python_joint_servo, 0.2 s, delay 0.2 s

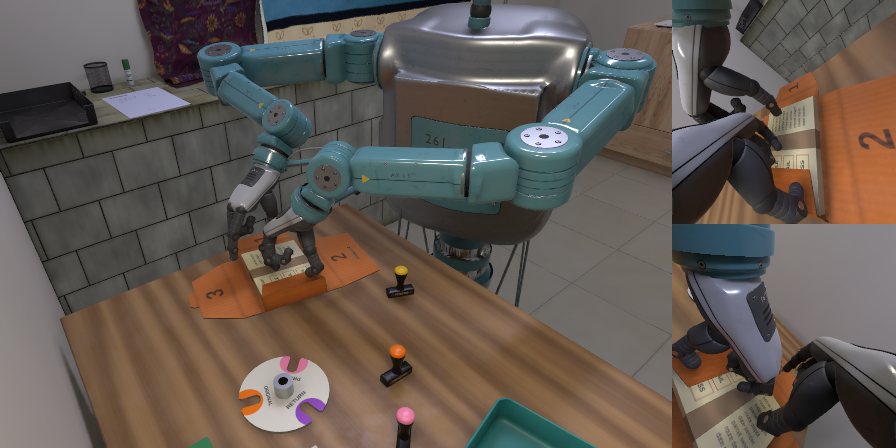R joints 98 62 -99 132 34 -74 93, 512 -236 876, 16 6 -99, 97 -18 14, 45, tips 16 7 125, 15 91 125, 6 44 74. L joints 94 -6 -91 69 80 -55 -13, 509 -160 841, 14 13 -98, -8 99 12, 35, tips 16 -12 112, 15 -79 112, 6 -43 74. Torso joints 213. Base. Camera 1013 247 1339, -72 -45 -53, -51 86 -3
right.servo_j([1.718, 1.090, -1.729, 2.309, 0.599, -1.292, 1.617])
right.gripper.move(0.045)
right.move_thumb(0.016, 0.007, 0.125)
right.move_index(0.015, 0.091, 0.125)
right.move_middle(0.006, 0.044, 0.074)
left.servo_j([1.641, -0.106, -1.595, 1.201, 1.403, -0.967, -0.220])
left.gripper.move(0.035)
left.move_thumb(0.016, -0.012, 0.112)
left.move_index(0.015, -0.079, 0.112)
left.move_middle(0.006, -0.043, 0.074)
torso.move(0.213)
base.move(0.000, 0.000, 0.000)

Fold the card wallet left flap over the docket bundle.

right.servo_j([1.703, 1.375, -1.749, 2.428, 0.494, -1.160, 1.417])
right.gripper.move(0.039)
right.move_thumb(0.016, 0.007, 0.119)
right.move_index(0.015, 0.087, 0.119)
right.move_middle(0.006, 0.044, 0.075)
left.servo_j([1.628, -0.111, -1.605, 1.185, 1.405, -0.967, -0.234])
left.gripper.move(0.038)
left.move_thumb(0.016, -0.012, 0.113)
left.move_index(0.015, -0.086, 0.115)
left.move_middle(0.006, -0.044, 0.074)
